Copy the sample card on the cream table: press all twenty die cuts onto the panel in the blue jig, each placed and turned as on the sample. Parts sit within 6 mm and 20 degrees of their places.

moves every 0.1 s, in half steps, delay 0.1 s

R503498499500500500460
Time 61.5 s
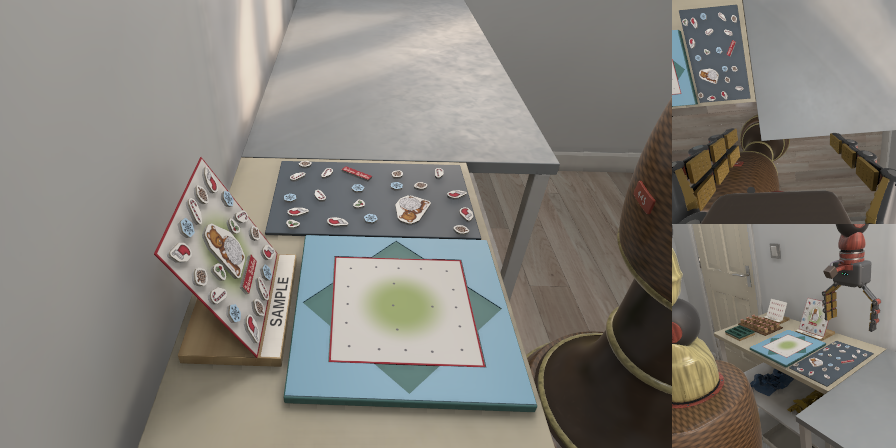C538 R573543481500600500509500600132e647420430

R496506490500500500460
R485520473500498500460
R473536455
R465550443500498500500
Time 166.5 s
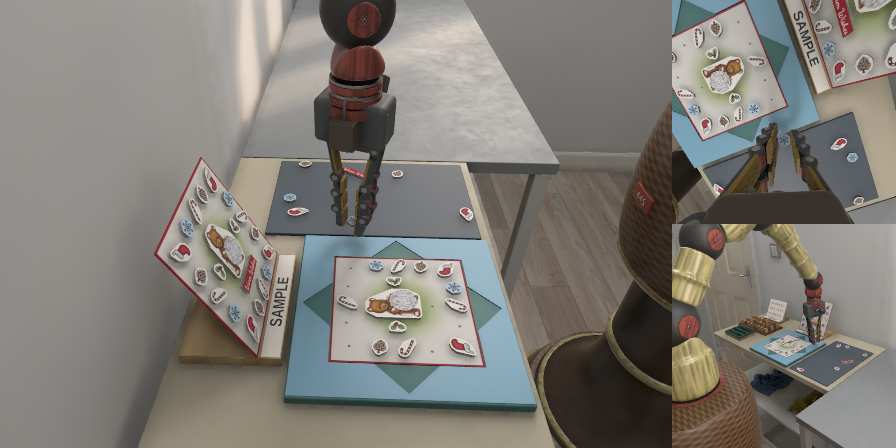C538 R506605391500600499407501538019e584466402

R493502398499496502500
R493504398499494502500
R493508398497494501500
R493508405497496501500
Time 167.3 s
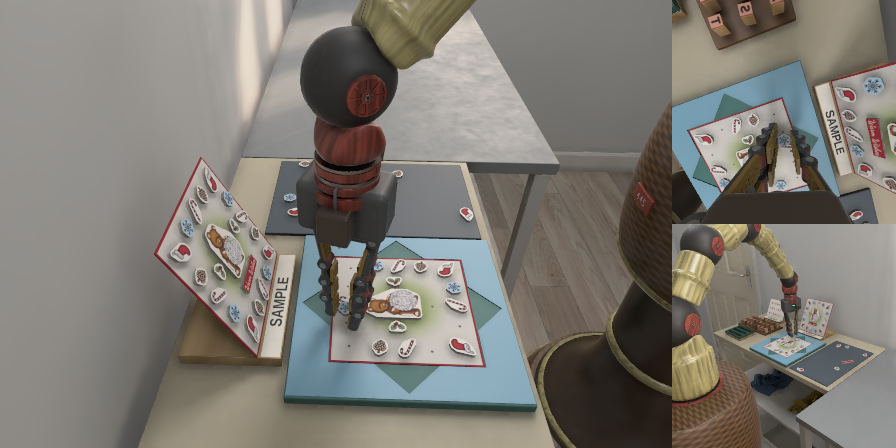C538 R503609353500600499406501533019e582475382

R501496503500500500500
hold
hold
R504504501
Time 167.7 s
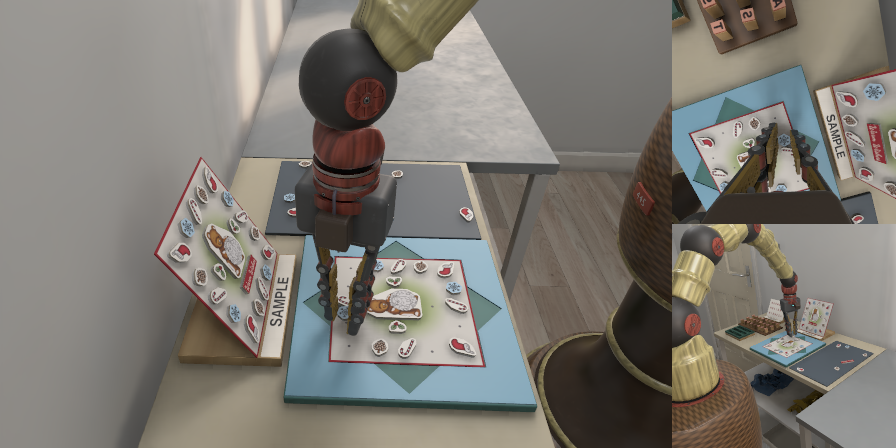C538 R502609352500600499405501533019e581475381

R506510502
R506514502
R504510501499500502510
R502504501500500500507
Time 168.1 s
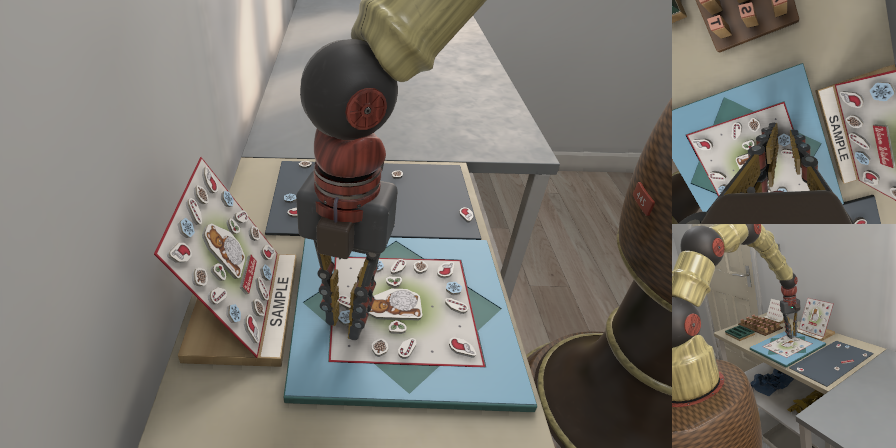C538 R503611352500600499405501532019e581477381

hold
R501496503
hold
hold
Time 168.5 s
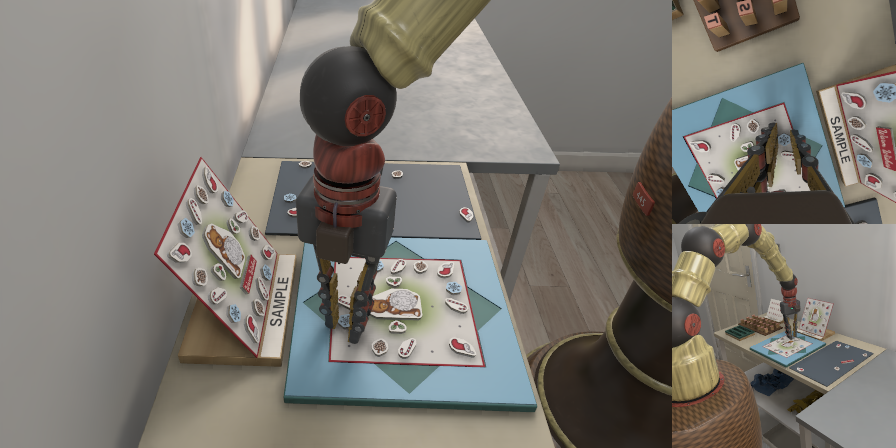C538 R503612352501600499405501532023e581477381

hold
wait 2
R502486501
R506478502
R519480501499500497500
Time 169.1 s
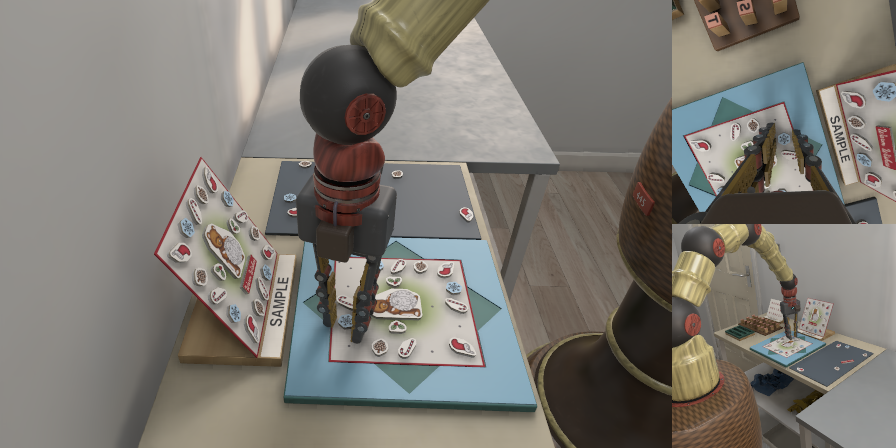C538 R503611352501600499405501532026e581477381

R533494503498500495500
R528506500498500495500
R513512501
R502508501
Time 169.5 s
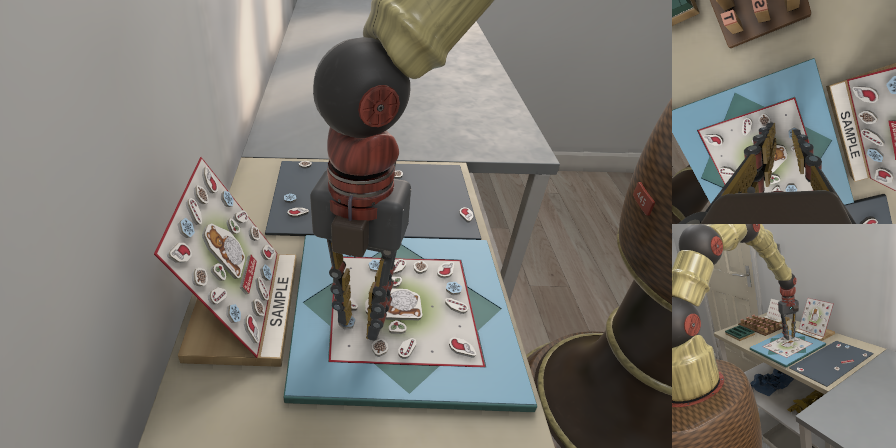C538 R507611352503600498406504532026e582475381

hold
hold
hold
R504488501501500503500
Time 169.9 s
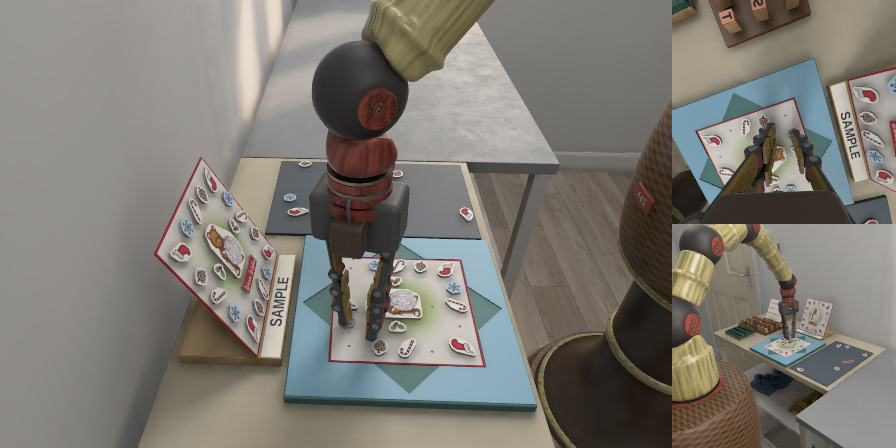C538 R507611352503600498406504533026e582475381

R502476505501498507519
R492470525500496506500
R484472552499492502500
R475480578500488500500
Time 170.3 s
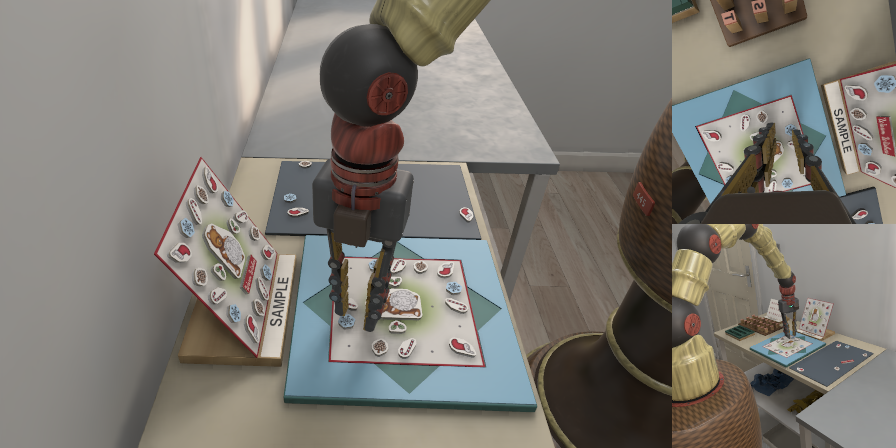C538 R506607355500600499405500531026e584472382

R469482589500484500500
R468486595500484500500
R468488595500484500500
R468494595500484500500
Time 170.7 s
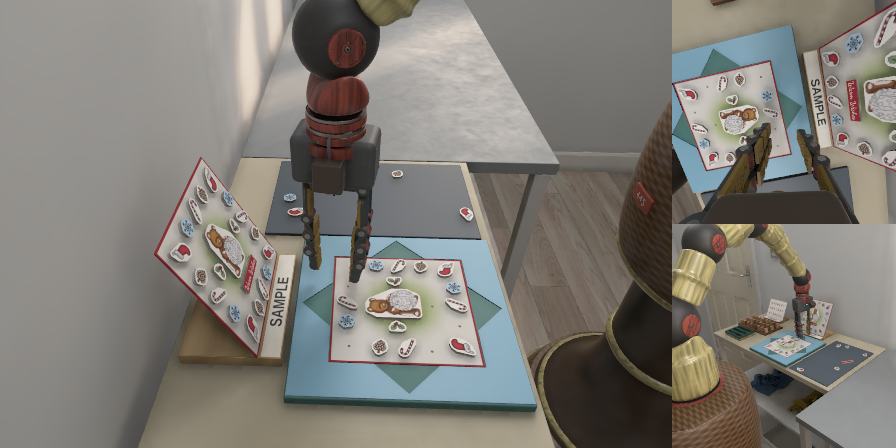C538 R500605373500600498402501520045e581471392

R467496594502484501500
R468504595502486501500
R468508595502486501500
R468512597502484501500
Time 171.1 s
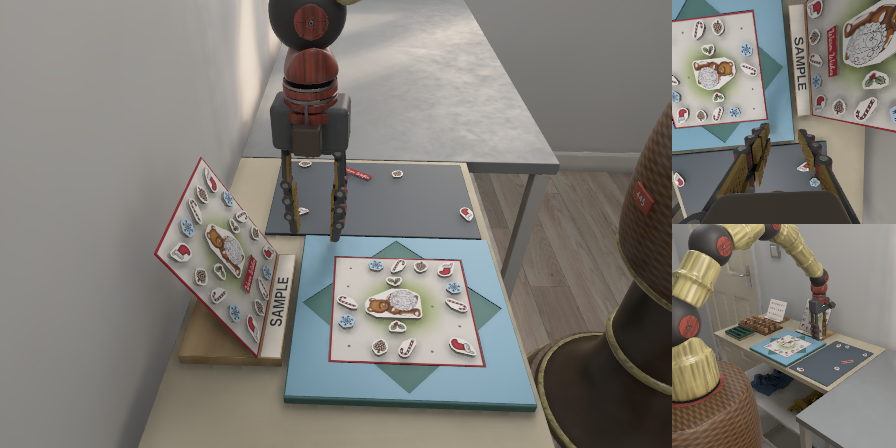C538 R492606392501600499400501509045e577473402

R469514593502484501500
R477512573499490502500
R486508546499496502500
R496502522
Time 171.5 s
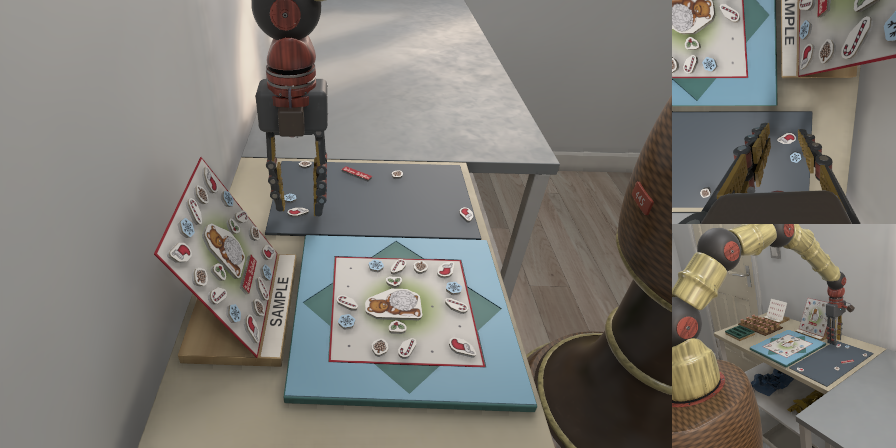C538 R486609409501600498400501500045e573479411

hold
hold
hold
R501508503500498500500
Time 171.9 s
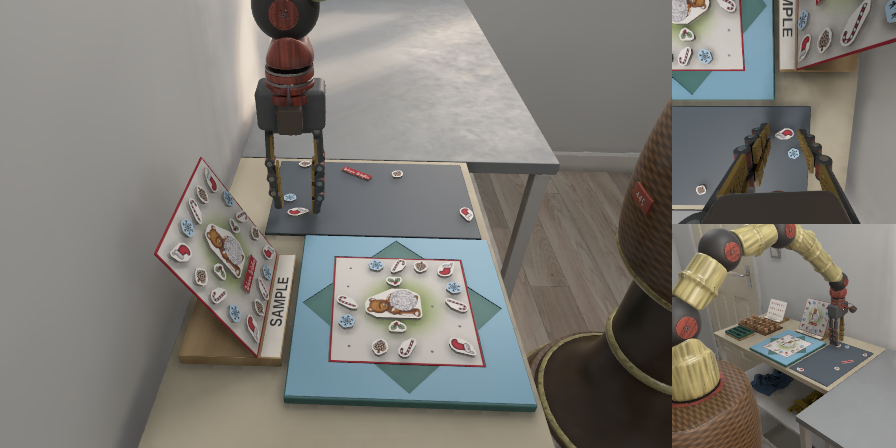C538 R486609411500600499400500500045e573480412

R501518503
R503522503
R502514501502500501483
R504506501
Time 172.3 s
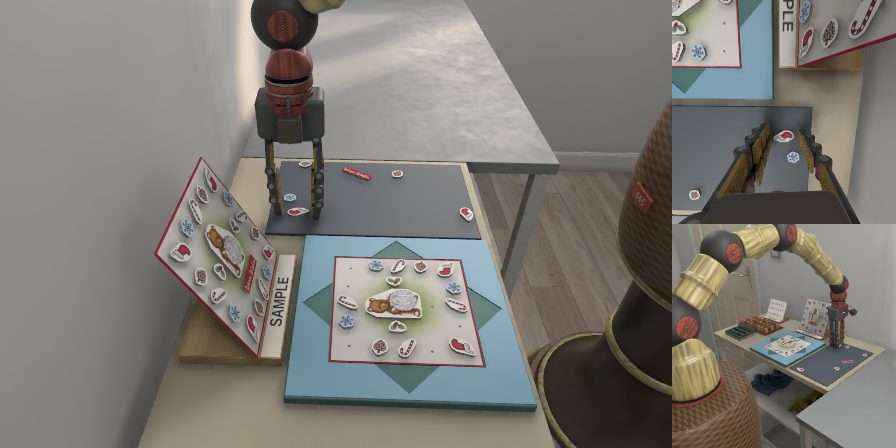C538 R486613411501600499400501499045e572482413

hold
hold
hold
hold
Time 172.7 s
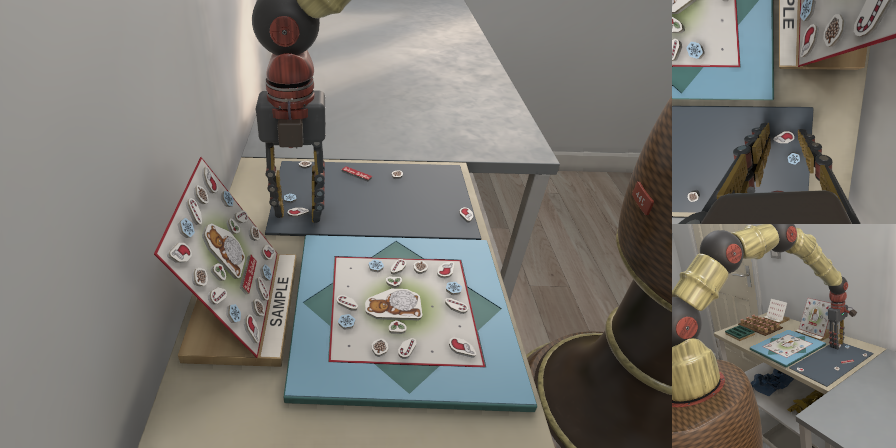C538 R486614411500600500400500499045e572483412

hold
hold
hold
R502480501
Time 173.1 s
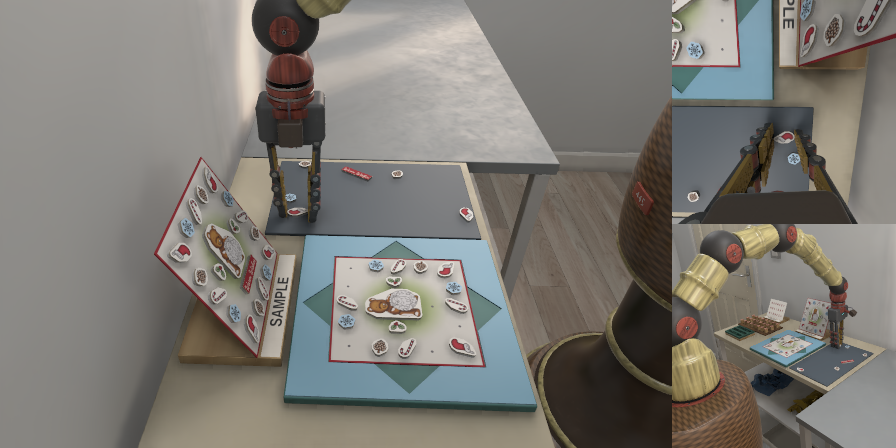C538 R486614411500600500400500499033e571483412

R503464499499502502494
R506464485499518502500
R513478468498536499500
R515486452499552497500
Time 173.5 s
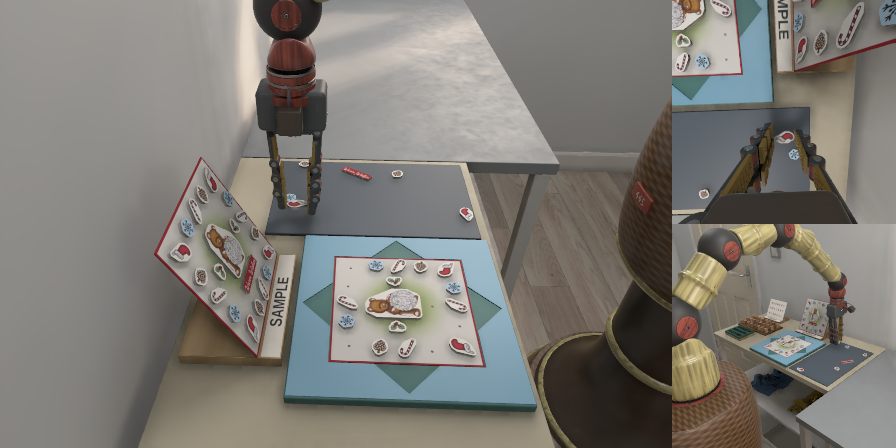C538 R486609409500600499400500508033e573479412

R517486442501562498500
R520486439500566500500
R520484439500568500500
R520486439498568499500
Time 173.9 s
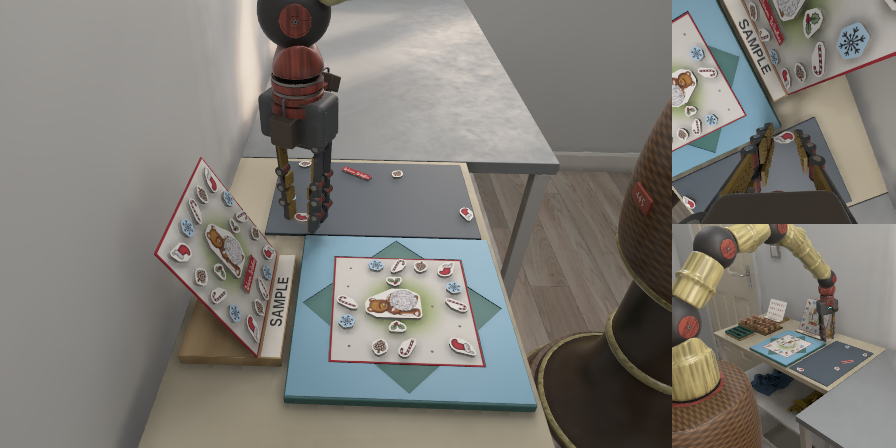C538 R489607397500600500413500549033e575476406

R520488439498568499500
R518490438498568499500
R517490440500570500500
R520494439500570500500
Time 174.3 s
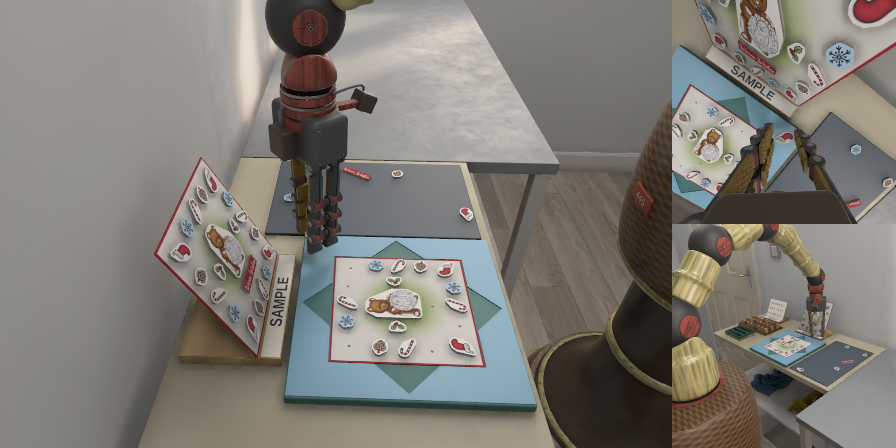C538 R493605384500600499446501584033e577474399

R520496439500568500500
R520498439498568499500
R518498438498568499500
R520500439498568499500
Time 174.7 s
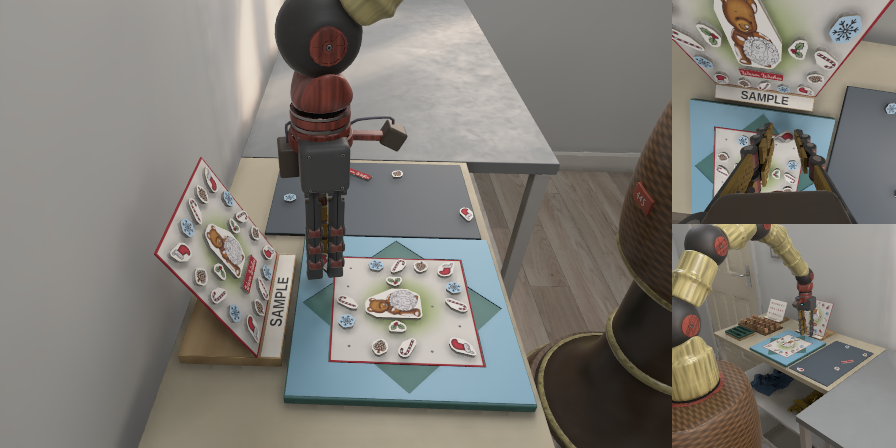C538 R496605371500600499493501600033e579473392

R520500439498568499500
R520504439500568500500
R518504438500568500500
R520506439500568500500
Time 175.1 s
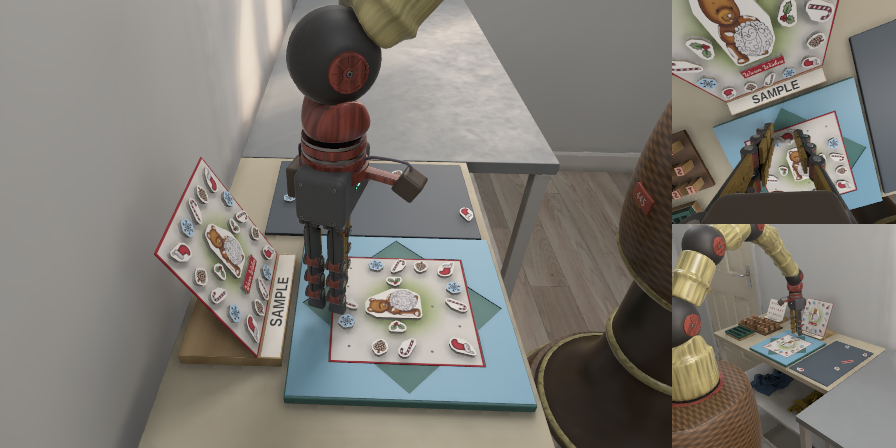C538 R500606358500600500540500592033e581474385

R519506443498566499500
R516506455498548499500
R510502470498526499500
hold
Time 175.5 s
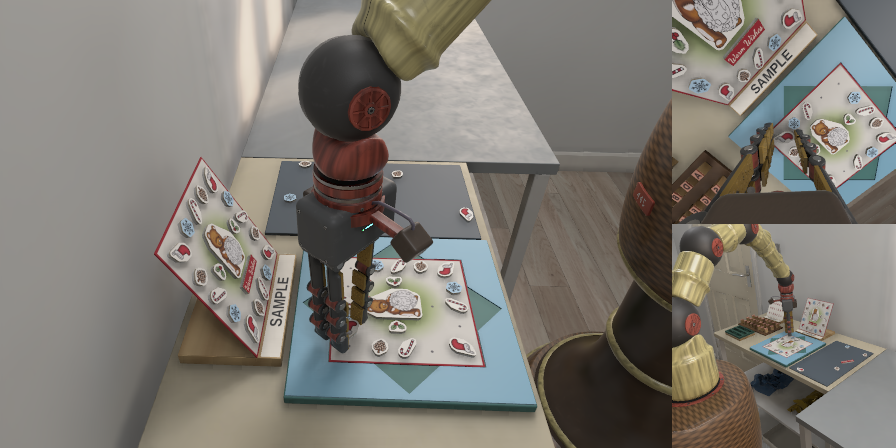C538 R503608347501600499572500569033e582476379

R503496497499502502500
hold
hold
R502504501
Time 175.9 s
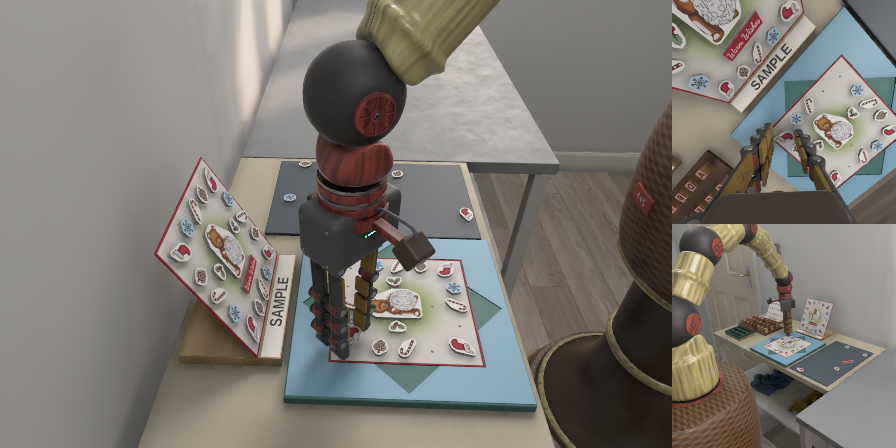C538 R503608346500600499574501568033e582476378

R502510501
R504514501500502500500
R503510503500502500510
R503504503500500500508
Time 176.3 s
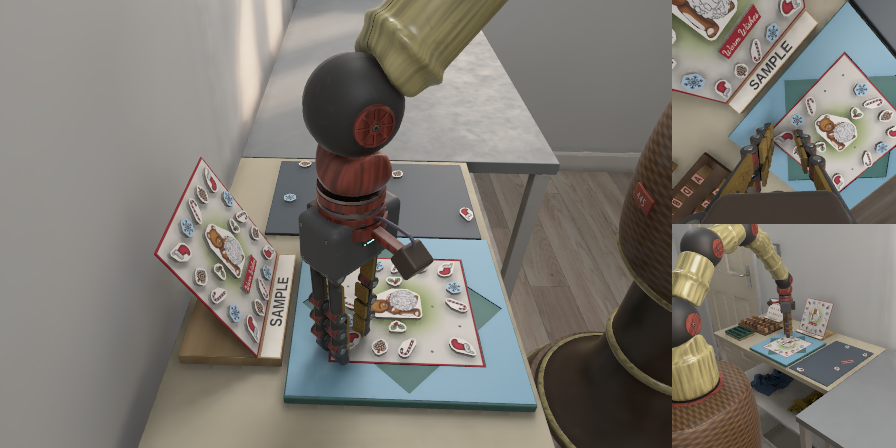C538 R503611345500600499574500567033e582478377

hold
R502496501
hold
hold
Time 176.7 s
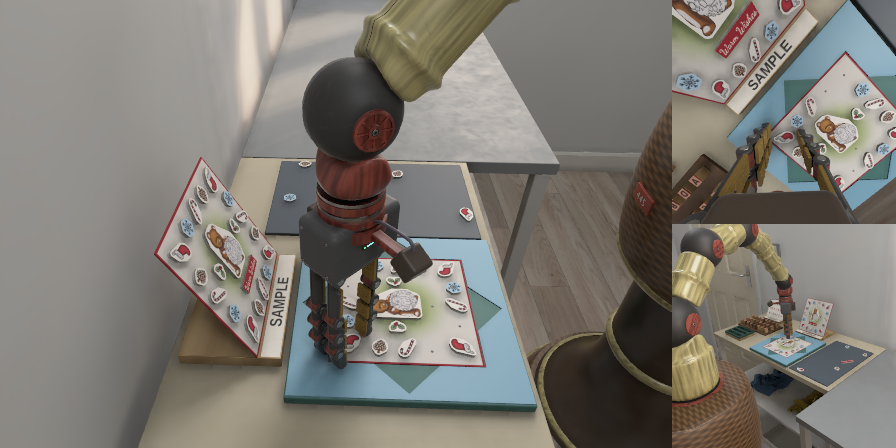C538 R503612345500600499574500567041e581478377

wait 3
R501488503
R500480500
R487482484
R475494471
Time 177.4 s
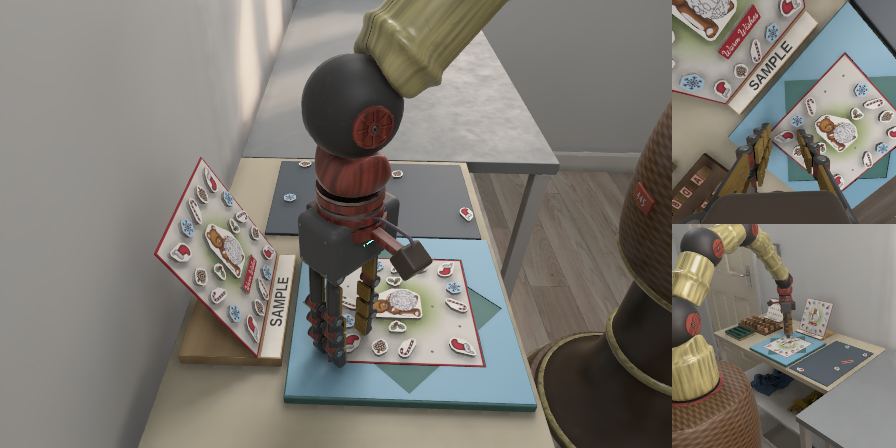C538 R503610345500600499574501567041e582477377

R478508474
R491514490
R502506501
hold
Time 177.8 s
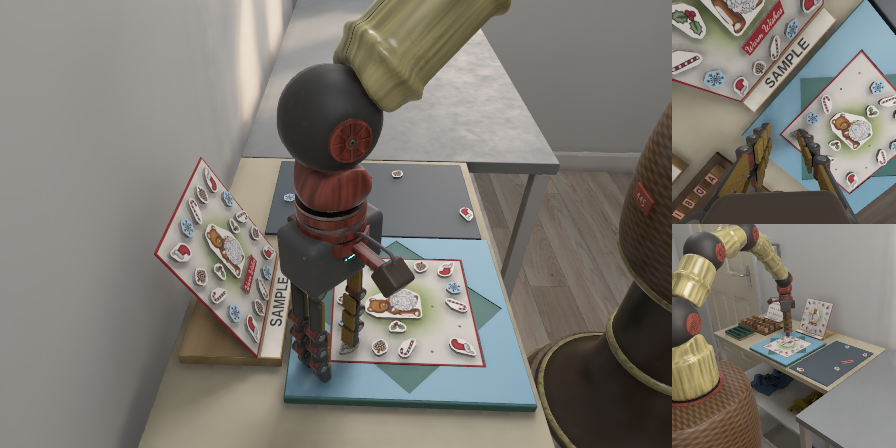C538 R499611341501600500574500567042e579482375

hold
R504488501
R501474507499500502491
R496468531499496502500
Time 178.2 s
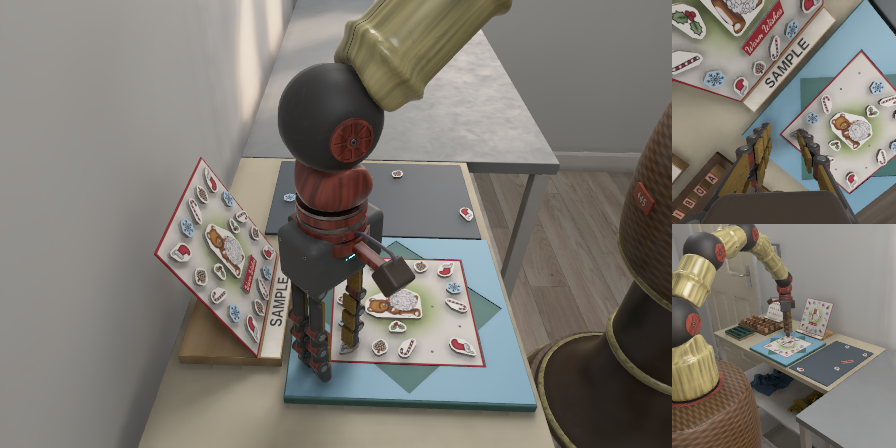C538 R499611341501600500574500567041e579482375

R491474561499490502500
R486482589498486499500
R480482604500482500500
R481486613501482498500
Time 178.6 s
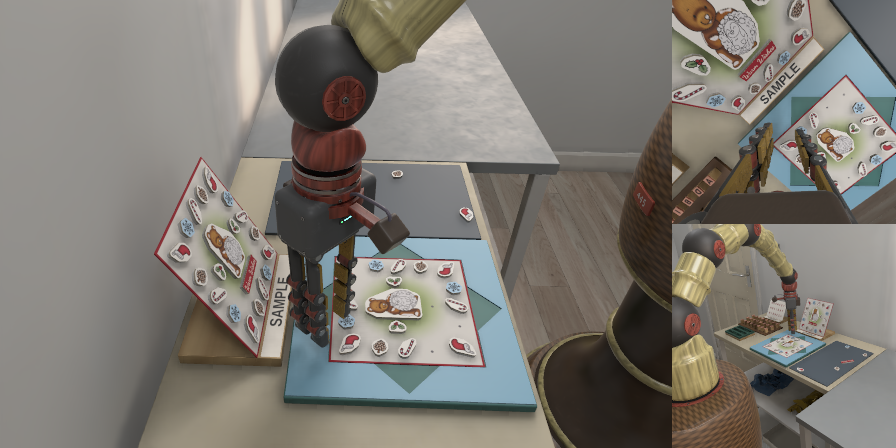C538 R497606351499600499570501572033e580477381

R479488612500480500500
R481492613500482500500
R481496611502482501500
R481500611502482501500
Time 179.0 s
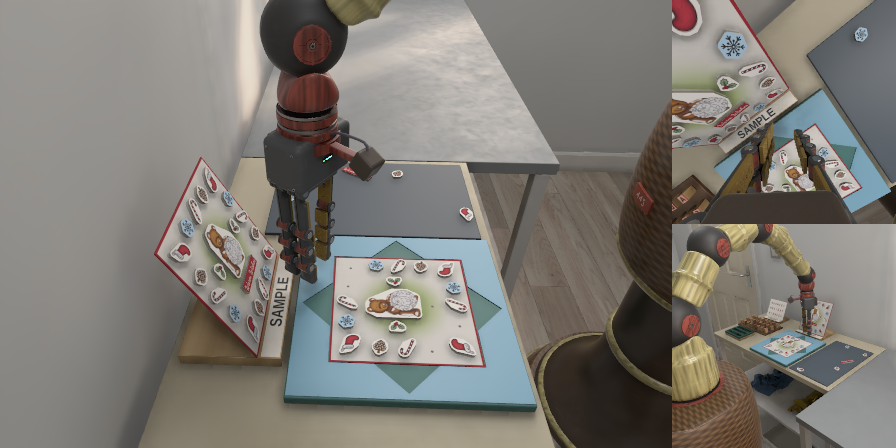C538 R492604374500600498559501580032e577475393

R480502610502480501500
R479504612502480501500
R479508612502482501500
R479510612502482501500
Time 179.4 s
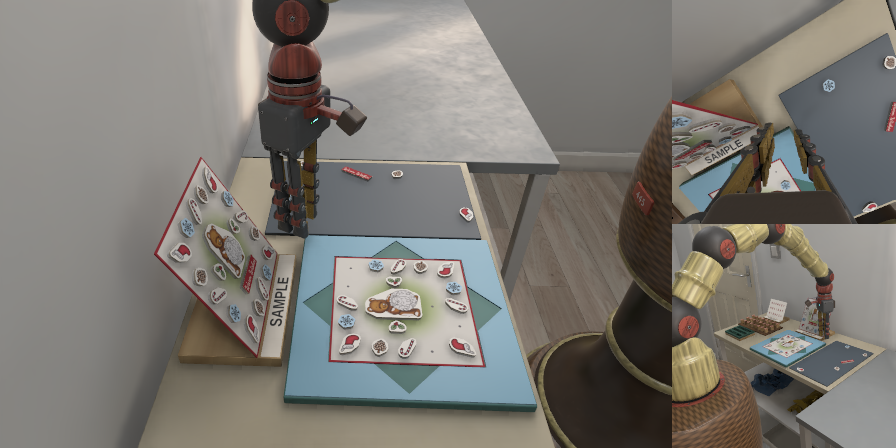C538 R487606400500600499546501589032e574478408

R481512607502482501500
R486510585500486500500
R492506557
R498502527502498501500
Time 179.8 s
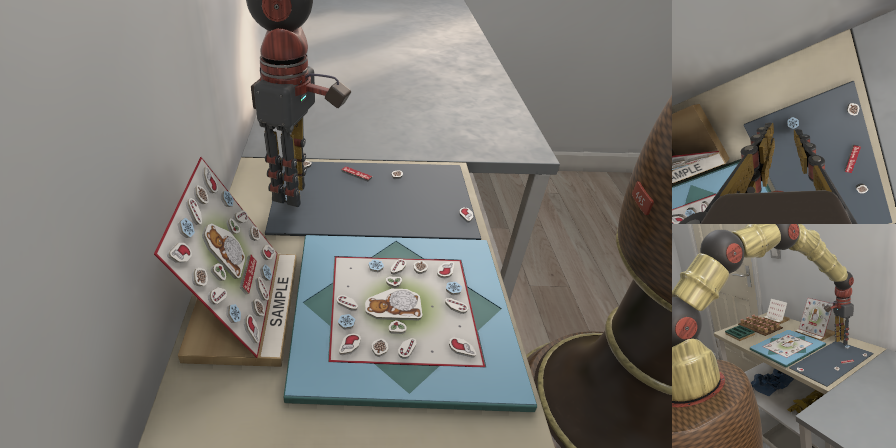C538 R483608418500600499537501593032e572481416

hold
hold
hold
R504508501
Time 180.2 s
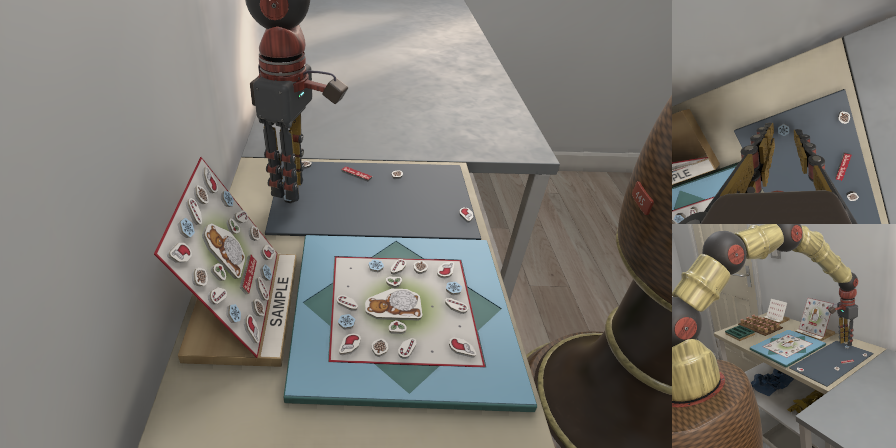C538 R483609421500600500536500593032e571482418

R504520501
R504522501
R502514501499500502482
R502504501
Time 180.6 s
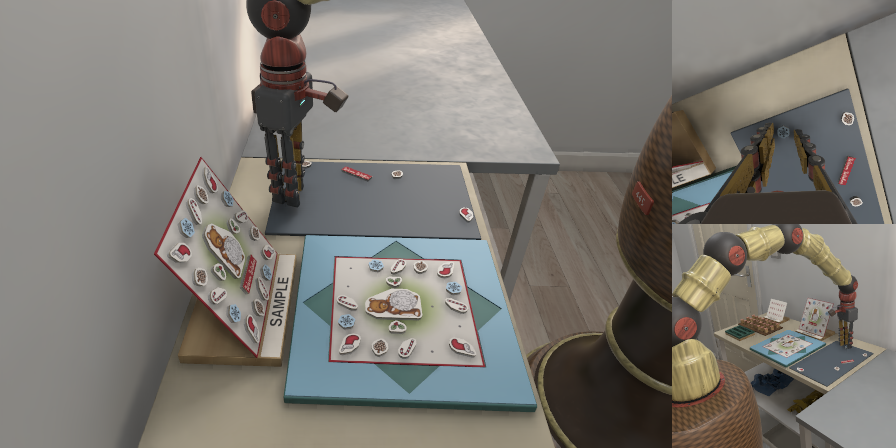C538 R483613421500600500536500593032e570484418

R504500501
R502496501500500500500
hold
hold
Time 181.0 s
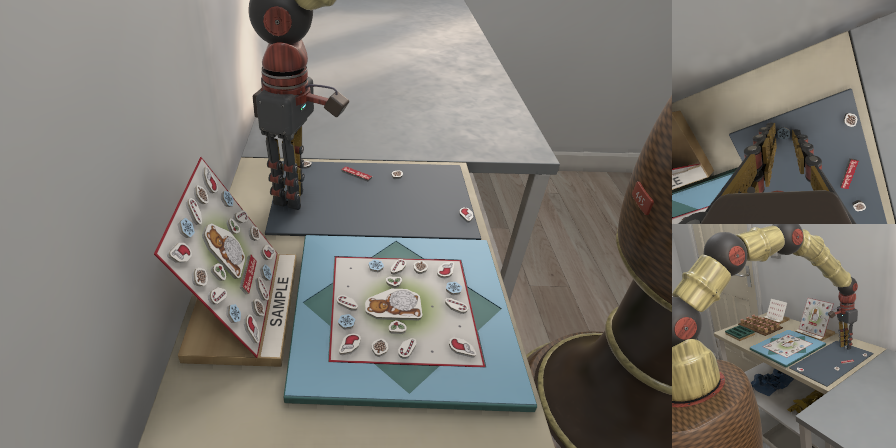C538 R483614421500600500536501593023e570485418

hold
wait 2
R503480503
R505464498
R515462478
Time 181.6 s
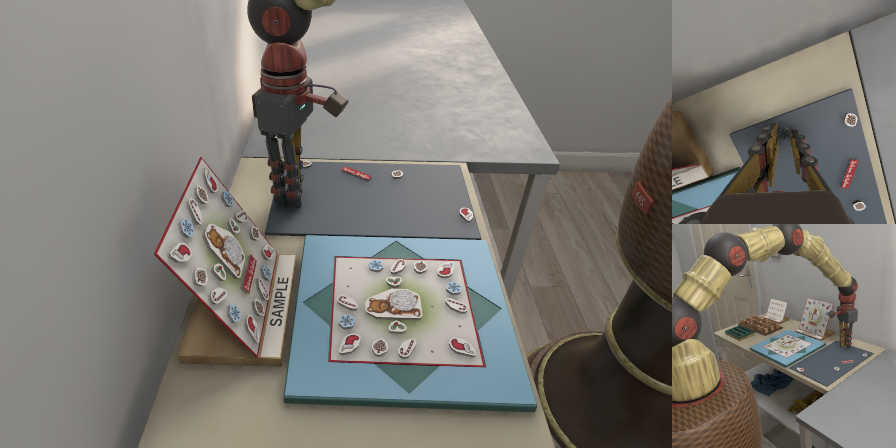C538 R483613421500600500536500593019e571484418

R533476451
R547482426500498500500
R554482414
R559484407
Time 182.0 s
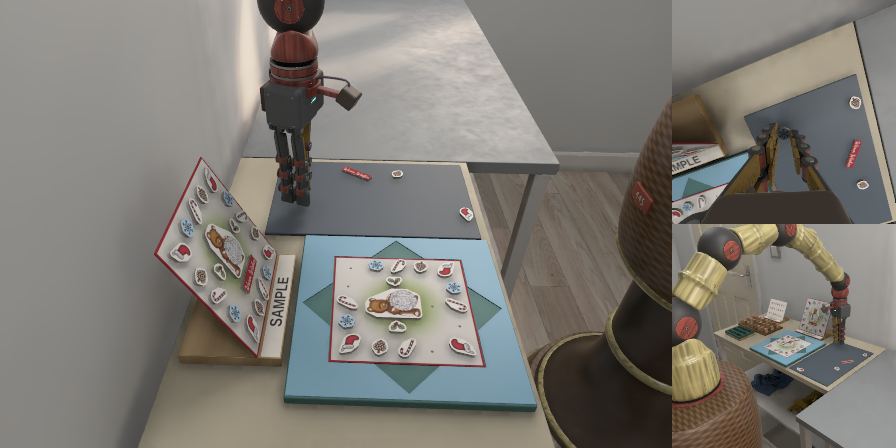C538 R488608412499600500536501593019e575477413

R559486407499498497500
R556488408
R556490408498498499500
R559494407
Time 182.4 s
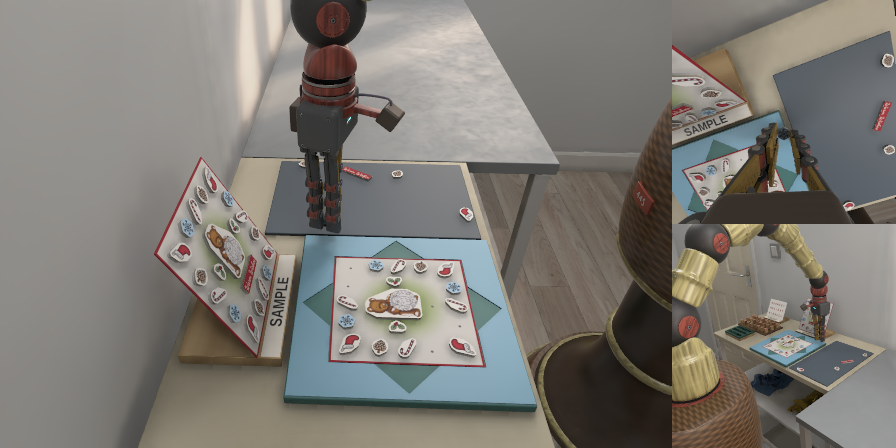C538 R499605393500600500534500594019e581469402

R559494407498498499500
R557496406
R559500407498498499500
R557504406
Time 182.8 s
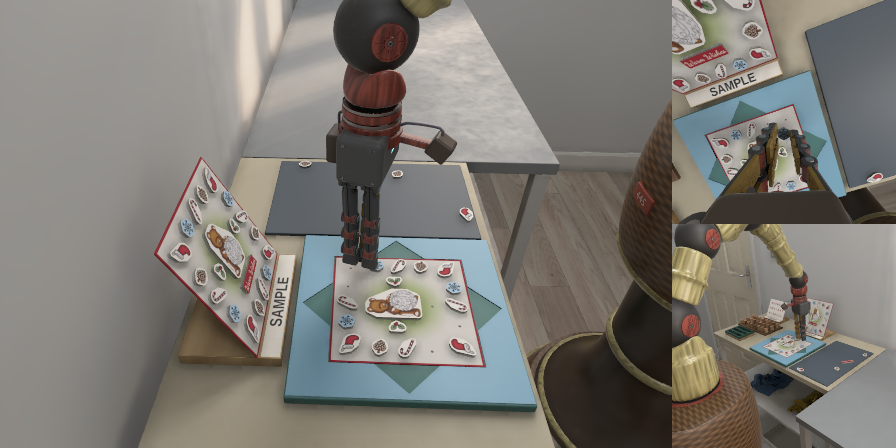C538 R511605373500600500533500594019e587465392

R559506407498498499500
R559508407
R556508413498498499500
R545508432
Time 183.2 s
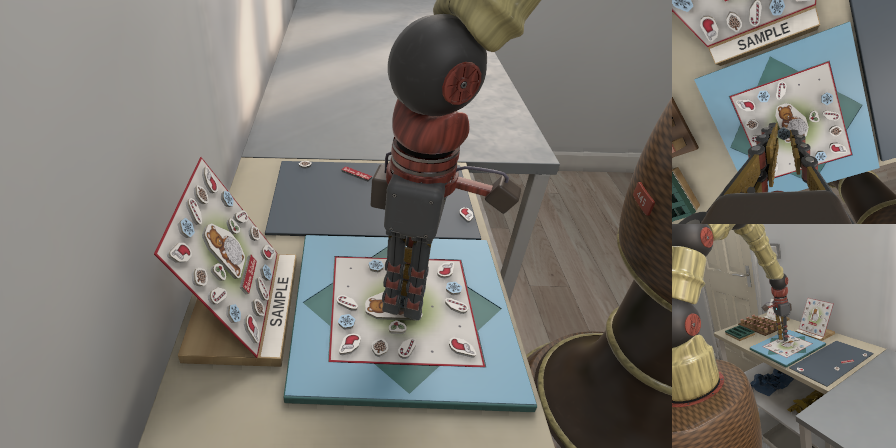C538 R522607353500600500532500595019e592463381

R529504455
R514500480
hold
hold
